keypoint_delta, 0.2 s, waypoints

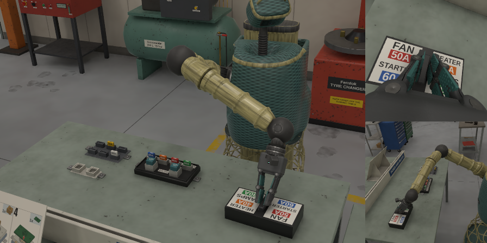R 212 968 1219, -29 79 -53, -88 0 48, 17. Base. Camera 1049, -3 48 88, 100 5 0

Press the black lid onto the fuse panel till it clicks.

R499488501486501508516501491 B500500500
